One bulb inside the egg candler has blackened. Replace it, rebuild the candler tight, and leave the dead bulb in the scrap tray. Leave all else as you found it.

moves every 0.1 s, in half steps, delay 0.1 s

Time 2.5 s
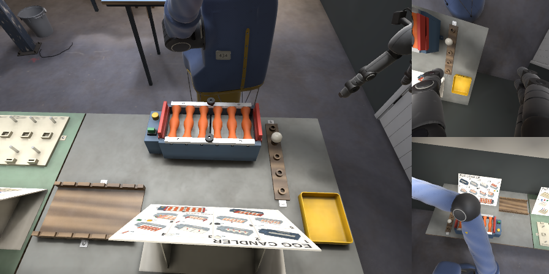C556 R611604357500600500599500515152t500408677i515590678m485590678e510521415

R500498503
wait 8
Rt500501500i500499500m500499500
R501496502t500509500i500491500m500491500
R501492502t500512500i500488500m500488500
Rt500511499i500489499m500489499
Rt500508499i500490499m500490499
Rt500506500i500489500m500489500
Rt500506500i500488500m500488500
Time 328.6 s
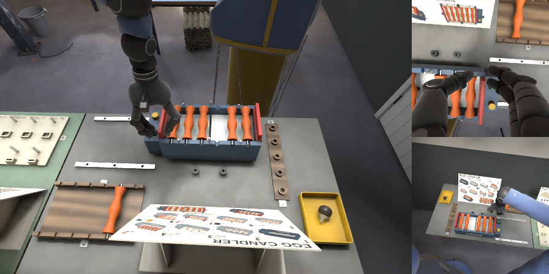C556 R451640348500598480400501505030t500473677i515525678m485525678e381525438

R401512438e483522520
R416520422e498522491
R432526406e511526464
R451530394498500501500e524526442
R467534388498500501500e534528429
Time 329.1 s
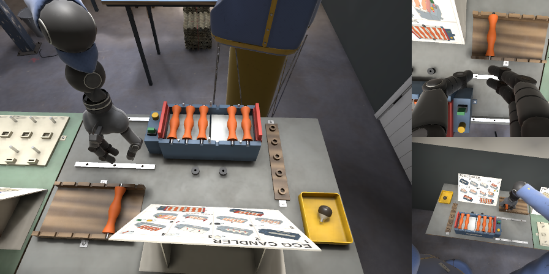C556 R431646326500598481400501505030t500473677i515525678m485525678e382531434

R474536388e541530422
R478538389e545532421
R480540398
R485544412
R493550440
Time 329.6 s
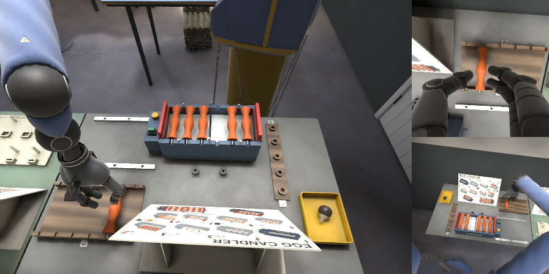C556 R423658298500598482400501505030t500473677i515525678m485525678e394539413

R499552469
R504540489
R506526498
R506514500
hold
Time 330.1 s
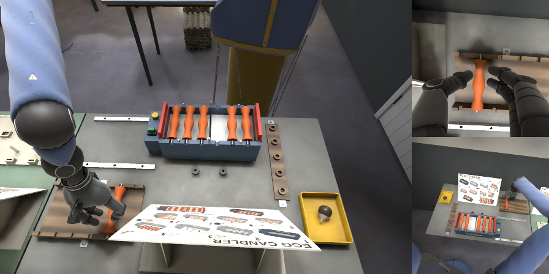C556 R423669294499598481400500505030t500473677i515525678m485525678e396545409

hold
R503498500
hold
hold
hold
R503518503
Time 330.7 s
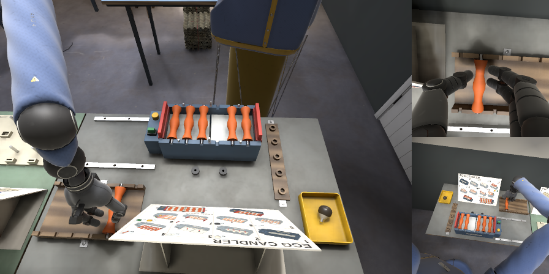C556 R423669293499598480400500505030t500473677i515525678m485525678e396545409

R504538505
R503542503
R501530502
R504512502
R504500502
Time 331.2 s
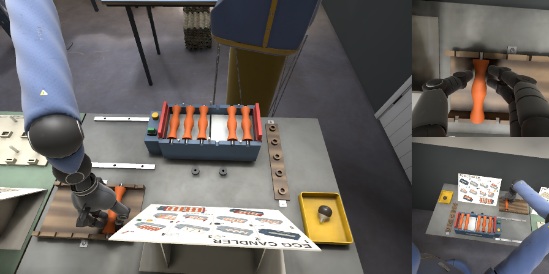C556 R423678294499598480400500505030t500473677i515525678m485525678e396550408

hold
hold
Rt500504500i500496500m500496500
Rt500505500i500495500m500495500
Rt500505500i500495500
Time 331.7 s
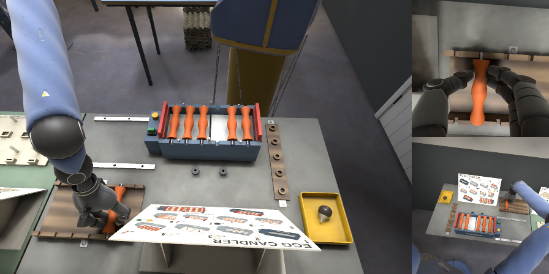C556 R423678294499598480400500505024t500476677i515523678m485523678e396551408

Rt500502500i500495500m500499500
Rt500505498i500496498m500496498
Rt500516493i500488495m500487495
Rt500526488i500481492m500480492
Rt500527487i500479492m500479492
R504492502i500479492m500479492
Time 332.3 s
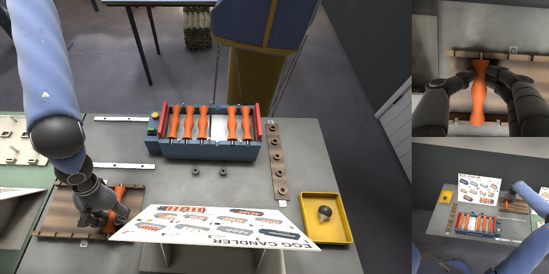C556 R423678294499598480400500505019t500479676i515520677m485521677e396551408

R501482502
R501468502
R501446502
R504426505
R511414528e491454521
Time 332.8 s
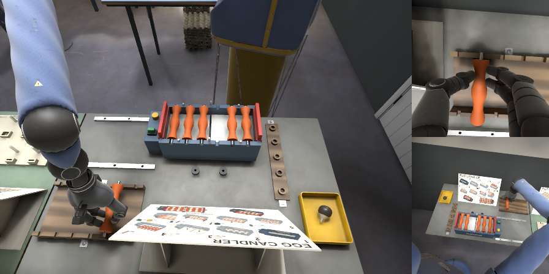C556 R423668294499598480400500505019t500479676i515520677m485521677e395545410

R517410554e479448540
R522424584e465458557
R526444604e457470569
R529456613e456478572
R533458612e461482568
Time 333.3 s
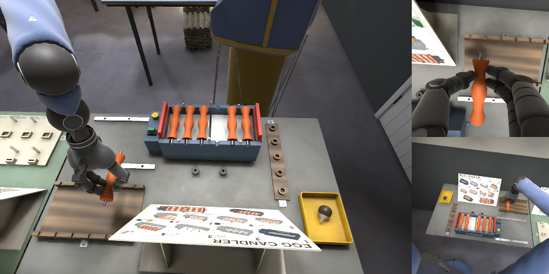C556 R429650317499598479400500505019t500479676i515520677m485521677e385533428

R539460609e469480562
R550464607e476482552
R567468598504500502500e488480535
R582472588504498505500
R598478571504498505500
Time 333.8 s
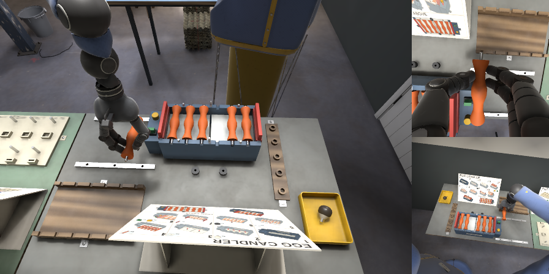C556 R444641344497598479400498505019t500479676i515520677m485521677e380526440

R611484555504500505500
R617492544504500505500e549472434
R622494534502500506500e563470419
R624496530502500506500e573474413
R624496530502500506500e582476411
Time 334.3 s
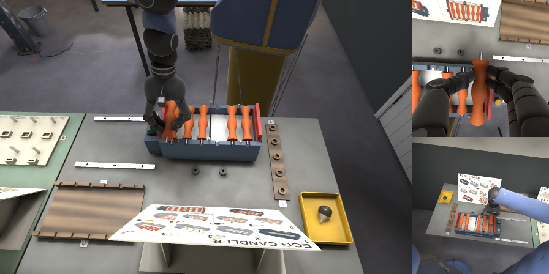C556 R479638356491598480400492505019t500479676i515520677m485521677e395518421

R621494530502500506500e589476413
R618496530502500506500e598472415
R609508528501500504500e609452427
R591518522501500504500e601462439
R556536515e560504453
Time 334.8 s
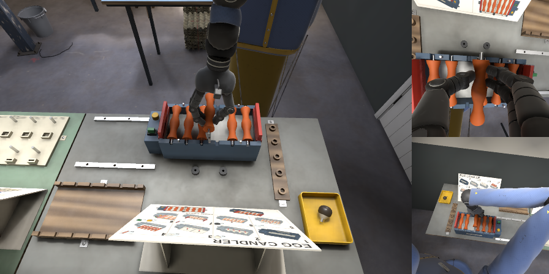C556 R505640362486597480401487505019t500479676i515520677m485521677e425507398

R524550506e518536469
R504542502
R501526502
R504510502
hold
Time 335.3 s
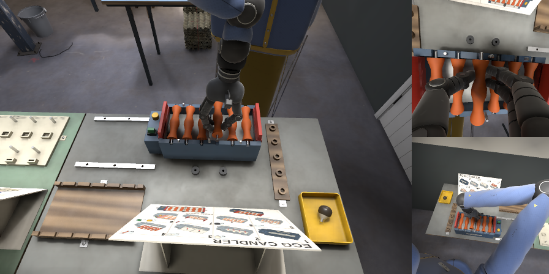C556 R508650363486597481401487505019t500479676i515520677m485521677e428513393

R504498502
hold
hold
hold
hold
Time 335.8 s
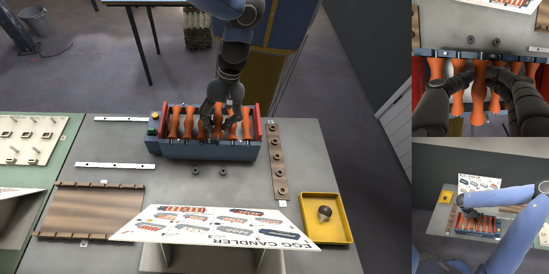C556 R508650363486597481401487505019t500479676i515520677m485521677e428514393

hold
R503504503497500500500
R500514503494500500500
R498522504
R500526503
R503526503
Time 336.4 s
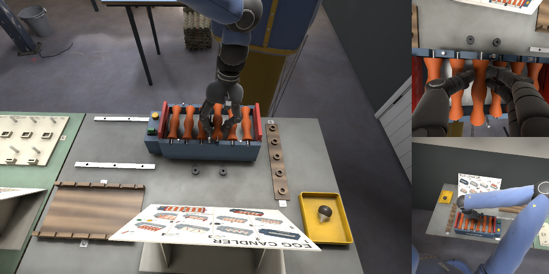C556 R507655363487597478401487505019t500479676i515520677m485521677e427518391

R504520502
R504508502
hold
R500502503
hold
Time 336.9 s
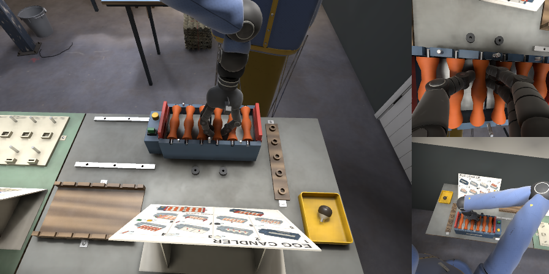C556 R508658363486597478401487505019t500479676i515520677m485520677e428520390

Rt500522490i500482493m500482493
Rt500509497i500492498m500492498
R501502502499500498500t500499500i500501500m500501500
Rt500498500i500502500m500502500
Rt500498500i500503500m500503500
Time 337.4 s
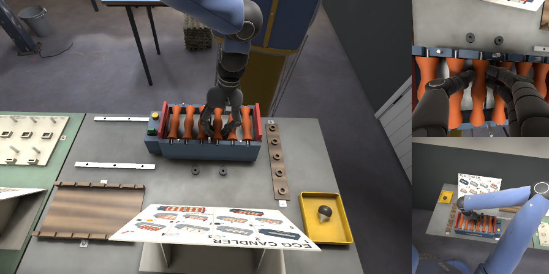C556 R508658363486597478401486505023t500476676i515522678m485521678e429520389

Ri500503500m500503500
Ri500502500
Rt500499499m500504500
hold
Rm500505501
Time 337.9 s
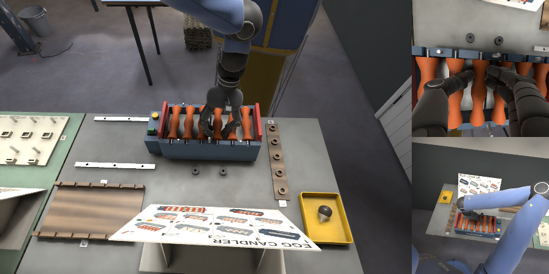C556 R508658363486597478401486505025t500476675i515524678m485522677e429520389

R500500503t500498500
R502488506m500505502
R505470509t500499501m500506502e493478514
R509450513503500497500t500501501i500501500m500503501e486466523
R513436518509500495500t500500501m500499500e473462534
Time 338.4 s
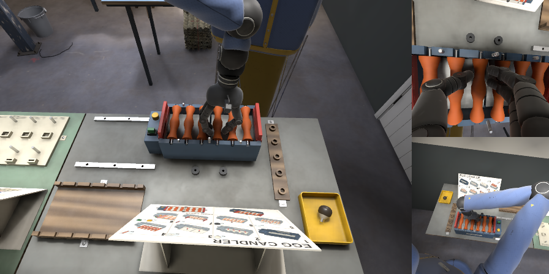C556 R508654364486597478401487505029t500474676i515524678m485527678e428515392

R512444516518500490500t500499500i500501500e459478538
R509460511524500485500t500498500i500501500e449496539
R505474506525500483500e451512532
R507478505522500486500e460516524
R507486505515500493500
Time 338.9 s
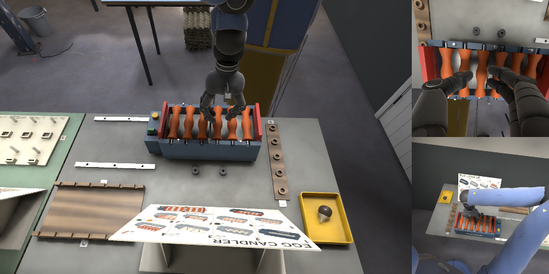C556 R510642368498600496400498504030t500473676i515525678m485526678e418512401

hold
hold
hold
R501498502
hold
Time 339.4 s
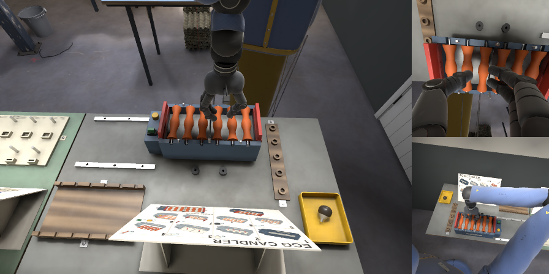C556 R511641368500600500400500504031t500473676i515525678m485526678e417513401

R501498502
R501498502
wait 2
Rt500498501i500502501m500502500
Rt500485505i500515504m500515504
Rt500463507i500537506m500535506
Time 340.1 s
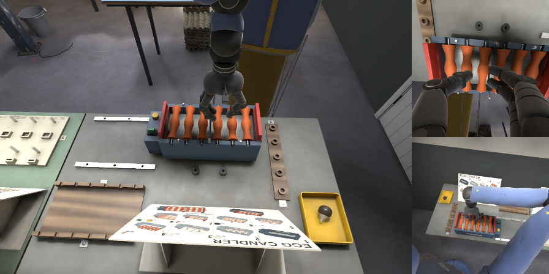C556 R510641368500600500400500504049t500463680i515535681m485535681e417513401

Rt500446501i500548502m500553501
Rt500453495i500544496m500549495
Rt500473494i500531494
Rt500488496m500513496
hold
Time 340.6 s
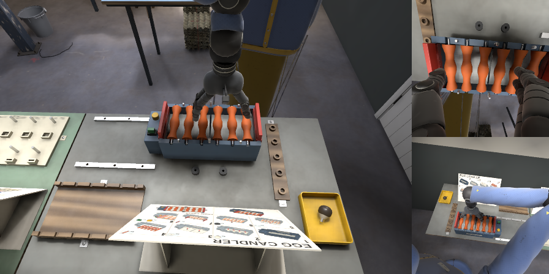C556 R510641368500600500400500504152t500409677i515590679m485590678e417513401

hold
R479498497500530500500t500506500i500494500m500494500
R455498494500560500500t500512500i500488500m500488500
R435498492500582500500t500511500m500489500e445518540
R427496492500594500500t500509499i500490499m500490499e440518547
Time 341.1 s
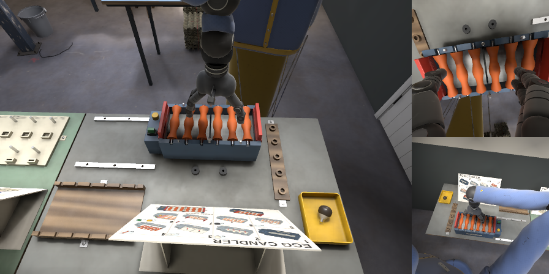C556 R499642367500600500414500550136t500420677i515578679m485578679e409515407

R426496490500600500500t500507499i500490499m500490499e440520549
R424498489498600501500t500506500i500489500m500489500e443522550
R424496489500600503500t500506500i500488500m500488500e447522549
R426496490501600502500t500507500i500488500m500488500e450522549
R426496490500600503500t500508500i500488500m500488500e452522549
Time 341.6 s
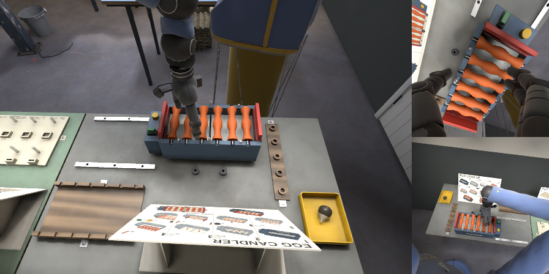C556 R477641364501600500493500600106t500431677i515560678m485560678e394521421

R423496490500600503500t500508500i500488500m500488500e455522549
R423496490498600501500t500509500i500488500m500488499e458522549
R424496489498600501500t500509500i500488494m500488494e461520547
R426496490501600502500t500509500i500488489m500488488e466522543
R426496490501600502500t500509500i500487484m500487484e467524542
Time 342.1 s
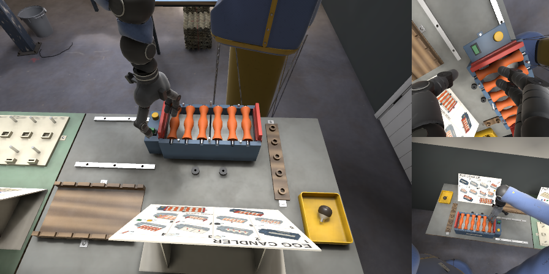C556 R457641361501600500572499569076t500443677i515542672m485541672e383526434

R427500489500598503500t500510499i500489488m500489489e472514540
R430502486500596503500t500511492i500490493m500490494e486486533
R433508484500598503500t500512487i500493498m500498498e500466524
R435514480498600501500t500512484m500495499e496486520
R437522476498600501500t500511489m500497500e486522512
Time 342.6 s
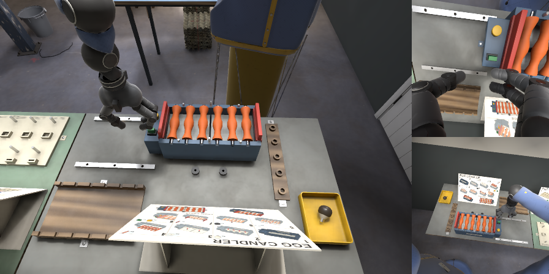C556 R437643357500600500598500481044t500462664i515527660m485529660e380523442

R438530471500600500500t500509495e484540503
R441536469500600500500t500506499e487542498
R446538468500600503500t500495504i500498499m500498499e491544492
R447538466500600503500t500501501i500499500m500499500e492544491
R448540468498598501500t500503499e494546490
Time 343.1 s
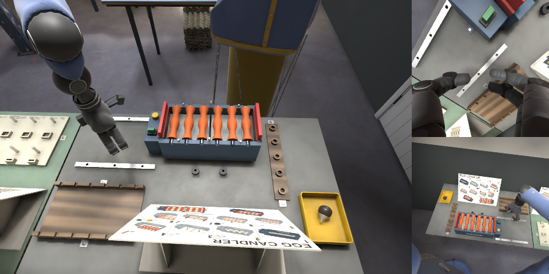C556 R418655347501600501531501405035t500468661i515525660m485526660e377534441

R457552474498580501500i500501500e492550491
R470566484497556503500e494552490
R485570492497530503500e498546486
R499564498
R504548502498500501500
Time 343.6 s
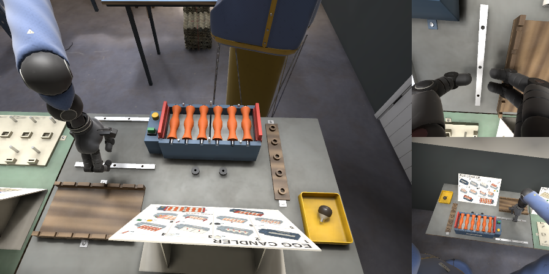C556 R412672344500600501495501400032t500472659i515526660m485526660e376545438

R504530502
R504512502
R504504502
hold
hold
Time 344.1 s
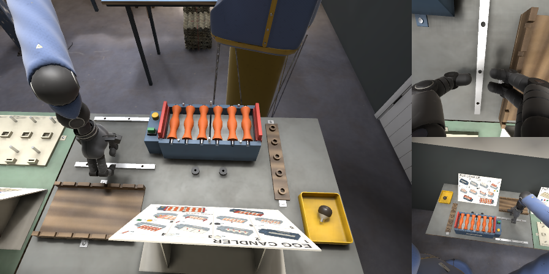C556 R412676344500600500495500400032t500472659i515526660m485526660e376548437

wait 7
R503512503
R503528503
R503536503
R501534502e504520489
R503528503e502514493
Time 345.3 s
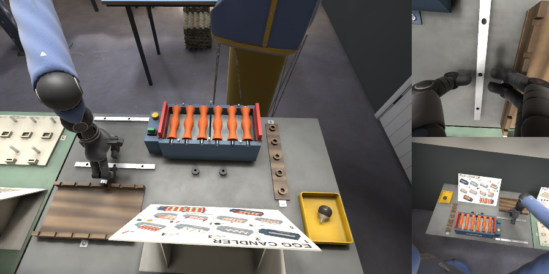C556 R412683344500600500495500400032t500472659i515526660m485526660e376552435

R503516500
R503506500
hold
hold
Rt500504500i500496500m500496500
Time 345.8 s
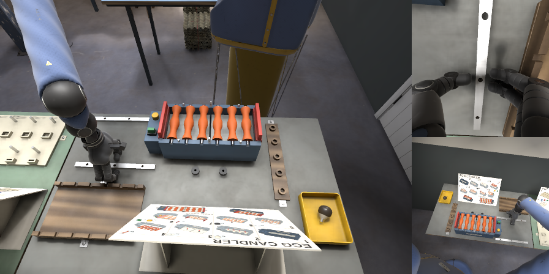C556 R412687344500600500495500400031t500472659i515526660m485525660e376553435

Rt500505500i500495500m500495500
Ri500495500m500495500
Rt500503500i500495500m500495500
Rt500503500i500495500m500495500
Rt500503500i500495500m500495500
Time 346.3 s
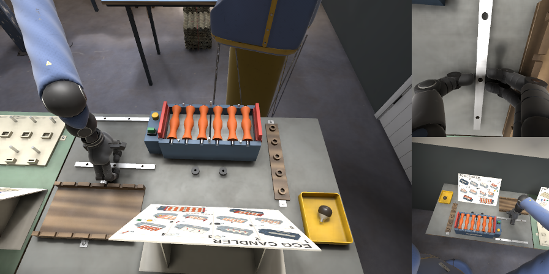C556 R412687344500600500495500400019t500478659i515519660m485519660e376553435

Rt500504500i500495500m500499500
Rt500499500i500495500m500501500
Rt500503497i500498498m500496498
Rt500508495i500494496m500492496
R501496502t500512493i500492495m500490495
R501484502
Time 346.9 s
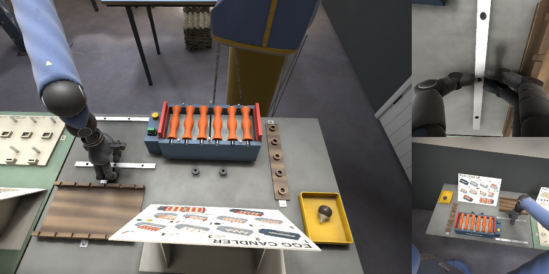C556 R412687344500600500495500400013t500480658i515516659m485515659e376553435

R504468502t500511495i500491496m500490496
R504448502
R503430500
R501408502e500456513
R501390502e502446514
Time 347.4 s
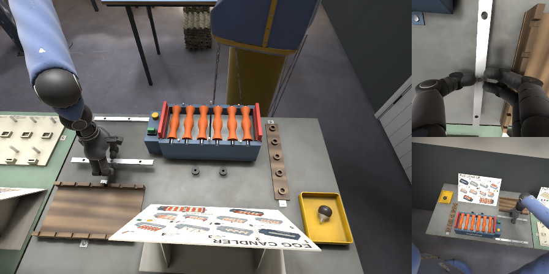C556 R412675344500600500495500400012t500480658i515516659m485515660e376546438

R503380503e503444516
R510382502e508440512
R537400503e518430500
R568422505e525436486
R596456510e525468471
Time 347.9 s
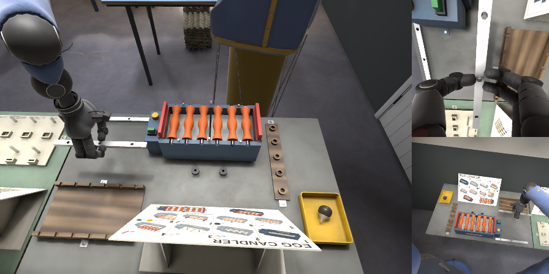C556 R417646345500600499495499400012t500480658i515516659m485515660e379528441

R614484513e526488459
R618498511e529492454
R621498512e531496450
R622496513e534500447
R621496514e537502445
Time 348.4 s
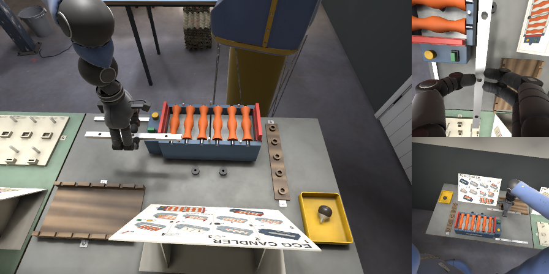C556 R452643348499600500495500400012t500480658i515516659m485515660e387524428

R620498513e541500443
R620498513e547496441
R620496513e548502440
R618496511e553502439
R608498512e554500443
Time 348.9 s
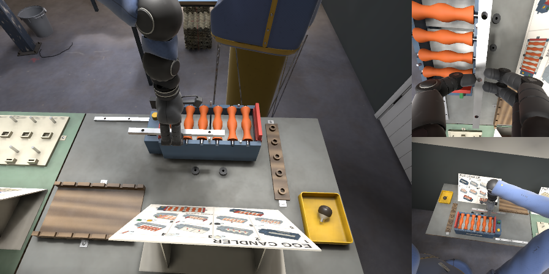C556 R484643350499600500495500400012t500480658i515516659m485515660e402522410

R594500511e549504450
R570514508e535514461
R544530505
R520530504
R505522503
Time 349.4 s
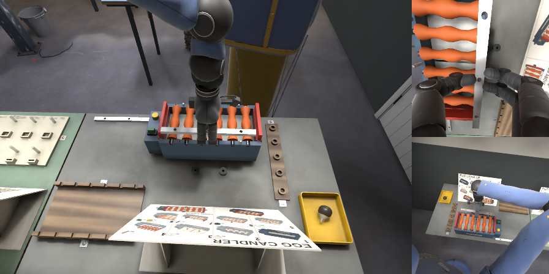C556 R500647352500600500495500400012t500480658i515516659m485515660e411525400

R503512503
hold
hold
R503496500
hold
hold
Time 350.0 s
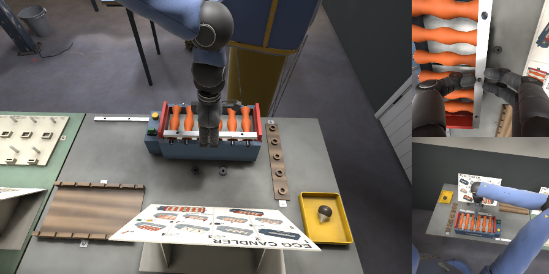C556 R500650352500600500495500400012t500480658i515516659m485515660e411527399

hold
R502506499501498502500
R503514497
R503516497498498501500
R503512497496500501500
R503506500494500500500
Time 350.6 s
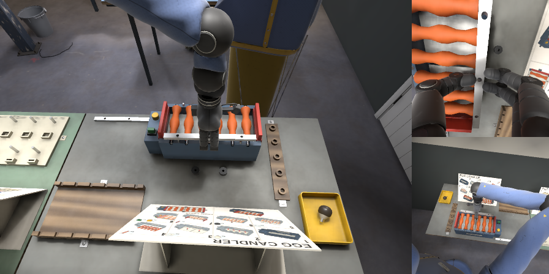C556 R500654351499600500497500400012t500480658i515515659m485515660e412529398

R503502500492500499500
R503500500490500501500
R504502499492500499500
R503508497494500500500
R502514499e499508498
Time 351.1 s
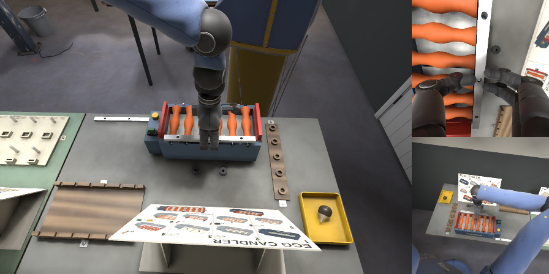C556 R501655351500600493497493400012t500480658i515515659m485515660e410531399

R502512499501500502500
R502508499506500500500
R503506500507500499500
R501506502507500499500
R501504502508500501500
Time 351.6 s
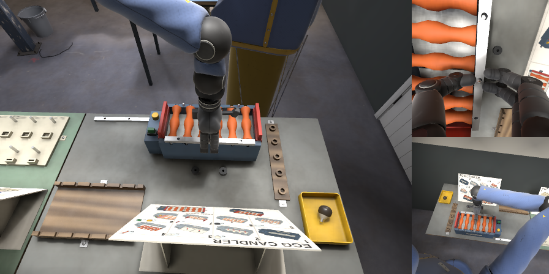C556 R501658351500600496497496400012t500480658i515515660m485515660e411532398

R501502502508500501500
R504502502
hold
hold
Rt500508497i500493497m500493497
Rt500503499i500498499m500497499
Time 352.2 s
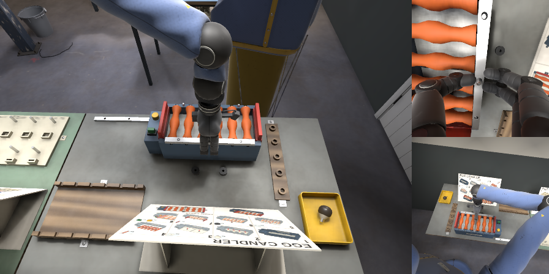C556 R500659351500600500497500400014t500479659i515516659m485515660e412532397

Rt500499500i500501500m500501500
Rt500498500i500502500m500502500
Rt500497500i500503500m500503500
Rt500496500i500504500m500504500
R501498502t500493500i500509500m500509500
Rt500496500
hold
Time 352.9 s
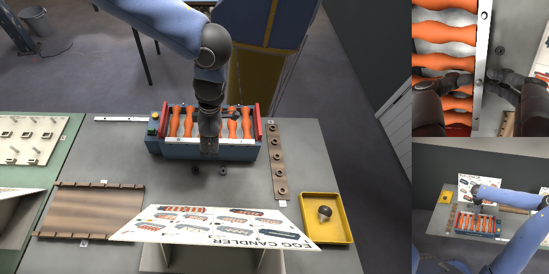C556 R500659351500600501497501400029t500472659i515524660m485524660e412533396

hold
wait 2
R503494503
R503480503
R501460502500498500500
R503434500500486500500e499458517
